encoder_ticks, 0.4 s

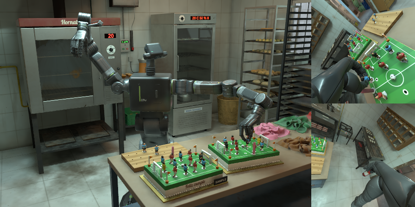R joints 1 142 38 72 -50 90 -165, 376 -333 591, 0 0 -100, 100 0 0, 96, tips 15 -12 123, 21 106 124, 4 106 125, -13 107 122, -28 104 102. L joints 106 69 -112 45 137 -79 -98, 487 584 150, 18 8 -98, -43 90 0, 7, tips 16 -34 124, 23 -56 125, 6 -57 124, -10 -43 56, -22 -42 51. Torso joints 291. Base. Camera 1995 283 756, -96 -12 -26, -12 99 -1
2059,3665,2476,2864,1484,3077,175,96,15,-12,123,21,106,124,4,106,125,-13,107,122,-28,104,102,3256,2832,779,2560,3612,1153,932,7,16,-34,124,23,-56,125,6,-57,124,-10,-43,56,-22,-42,51,291,0,0,2048

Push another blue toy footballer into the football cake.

2059,3665,2476,2864,1484,3077,175,96,15,-12,123,21,106,124,4,106,125,-13,107,122,-28,104,102,3247,2829,780,2557,3612,1156,929,0,18,-51,118,22,-48,122,6,-50,122,-10,-43,56,-21,-41,51,291,0,0,2048
